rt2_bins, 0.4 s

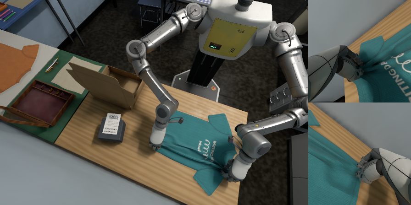R 768 -196 15, 3 0 -100, 100 -5 3, 0, tips 18 48 131, 25 62 134, 7 62 133, -11 61 131. L 786 174 15, 3 0 -100, -100 5 -3, 0, tips 18 -48 131, 27 -62 134, 6 -62 134, -11 -62 131. Base. Camera 902 -184 812, -41 -13 -90, -33 95 1

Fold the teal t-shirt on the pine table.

0 128 129 128 128 128 128 255 128 130 127 128 126 127 128 127 128 128 126 128 127 128 128 128 128 128 255 128 126 127 128 130 127 128 130 127 128 129 128 128 128 128
